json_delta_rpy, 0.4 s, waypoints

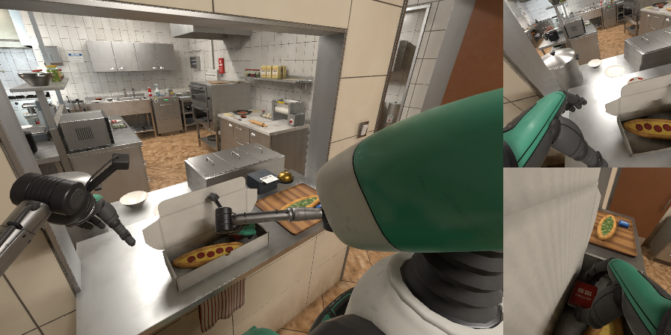R 565 -99 21, 43 0 -90, -1 -100 0, 44, tips 15 17 124, 23 76 125, 6 77 125, -10 43 56, -22 41 51. L 498 255 261, 7 -37 -93, -98 -19 0, 96, tips 15 12 123, 21 -106 124, 4 -106 125, -13 -107 122, -28 -104 102. Base. Camera -13 246 606, 74 -52 -42, -58 -82 0

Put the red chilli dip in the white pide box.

{"right": {"position": {"x": 0.2, "y": 0.1, "z": -1.4}, "rotation": {"roll": 0.1, "pitch": 0.0, "yaw": 0.0}, "grip": 0.53, "thumb": {"thumb_x": -0.2, "thumb_y": -3.6, "thumb_z": -0.3}, "index": {"index_x": 0.5, "index_y": 3.5, "index_z": 0.1}, "middle": {"middle_x": 0.2, "middle_y": 3.4, "middle_z": -0.6}, "ring": {"ring_x": 0.0, "ring_y": 0.0, "ring_z": 1.0}, "little": {"little_x": 0.5, "little_y": 0.0, "little_z": 0.4}}, "left": {"position": {"x": 0.1, "y": -0.2, "z": 0.0}, "thumb": {"thumb_x": -0.1, "thumb_y": -0.1, "thumb_z": 0.0}, "index": {"index_x": 0.1, "index_y": 0.0, "index_z": 0.0}, "middle": {"middle_x": 0.0, "middle_y": 0.1, "middle_z": 0.0}, "little": {"little_x": 0.0, "little_y": 0.1, "little_z": 0.0}}, "base": {"forward": 0.0, "left": 0.1, "turn_left": 0.0}}
